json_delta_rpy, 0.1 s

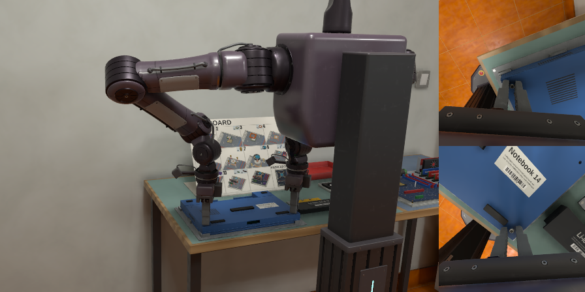R 231 -21 46, 0 0 -100, 73 -68 0, 14. L 234 277 46, 0 0 -100, 90 -44 0, 10. Base. Camera -906 702 570, 90 -36 -24, -37 -93 2

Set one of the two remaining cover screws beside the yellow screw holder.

{"right": {"position": {"x": 1.0, "y": -0.1, "z": 0.0}, "rotation": {"roll": 0.1, "pitch": 0.5, "yaw": 7.9}, "grip": 0.00}, "left": {"position": {"x": 0.1, "y": 0.0, "z": 0.5}, "rotation": {"roll": 0.1, "pitch": 0.2, "yaw": 7.6}, "grip": 0.00}}
